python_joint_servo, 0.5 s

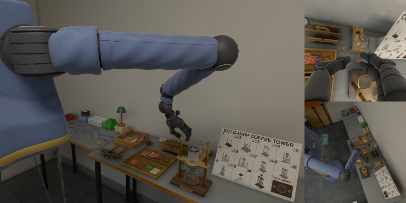R joints 94 34 -120 106 -56 -40 -124, 849 -203 221, 56 -12 -82, 13 -96 23, 22, tips 0 -23 176, 15 22 178, -15 21 178. Torso joints 901. Base. Camera -112 -856 735, 70 67 -25, 70 -71 2
arm.servo_j([1.634, 0.599, -2.103, 1.858, -0.980, -0.694, -2.162])
arm.gripper.move(0.022)
arm.move_thumb(0.000, -0.023, 0.176)
arm.move_index(0.015, 0.022, 0.178)
arm.move_middle(-0.015, 0.021, 0.178)
torso.move(0.901)
base.move(0.000, 0.000, 0.000)

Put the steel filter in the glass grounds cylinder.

arm.servo_j([1.514, 0.519, -2.152, 1.733, -0.907, -0.757, -2.207])
arm.gripper.move(0.024)
arm.move_thumb(0.000, -0.024, 0.177)
arm.move_index(0.015, 0.023, 0.178)
arm.move_middle(-0.015, 0.022, 0.178)
torso.move(0.902)
